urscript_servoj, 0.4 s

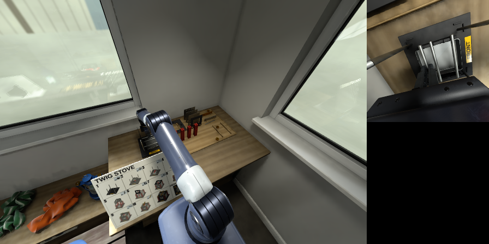R joints -8 78 35 0 68 -81, 703 92 65, 0 0 -100, -100 1 0, 7. Torso joints 583. Base. Camera 17 118 813, 66 -31 -69, -43 -90 0
servoj([-0.1427, 1.3548, 0.6083, -0.0025, 1.1794, -1.4181])
rq_move(239)
set_torso([0.583])
set_base([0.000, 0.000, 0.0000])

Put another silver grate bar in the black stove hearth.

servoj([-0.1417, 1.3773, 0.6038, -0.0025, 1.1616, -1.4190])
rq_move(255)
